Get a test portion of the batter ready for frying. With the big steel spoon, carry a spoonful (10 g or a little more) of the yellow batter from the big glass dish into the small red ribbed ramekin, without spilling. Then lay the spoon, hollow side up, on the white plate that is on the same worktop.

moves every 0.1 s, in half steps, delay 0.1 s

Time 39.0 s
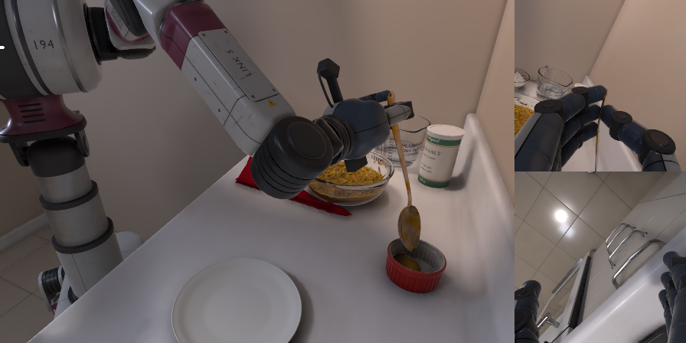C527 R381591309500600500594500533127t500425645i523574647m500574647r477574647e328480336 L549536372572500569564461434000t500508644i523497646m500494646r477493646e461490379

L470512544473500483500
L466516546470500482500e478458503
L464520546469500480500e479462505
L461524542468502483500
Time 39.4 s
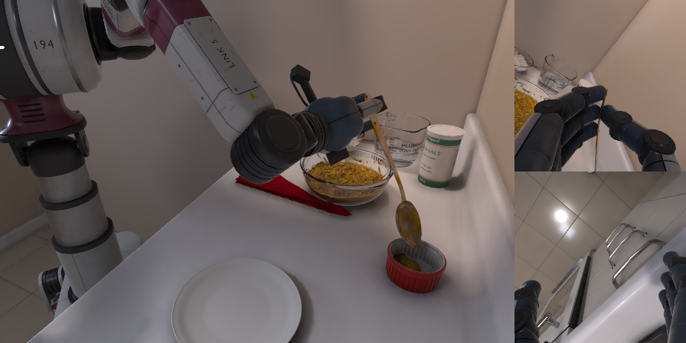C527 R381591309500600500594500533127t500425645i523574647m500574647r477574647e328480336 L543538381573504568558442442000t500508644i523498646m500494646r477493646e456482379

L456526534468504486500
L447526523467506489500
L442530515467508494500
L437532508466510497500
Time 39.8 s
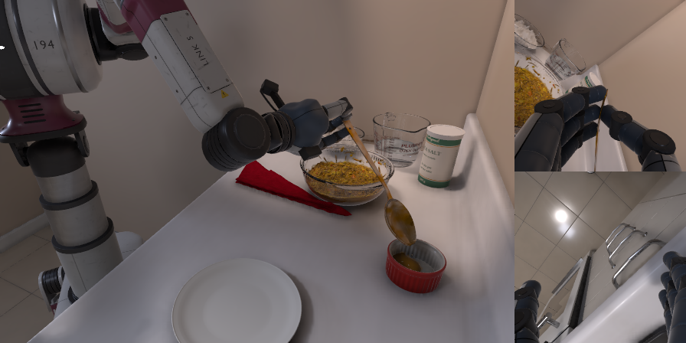C527 R381591309500600500594500533127t500425645i523574647m500574647r477574647e328480336 L534544388576512563548425455000t500508644i523498646m500494646r477493646e449475379

L434534503466510497500
L434536500466510497500
L434540498467510499500e469478505
L435544495468510500500e487478509
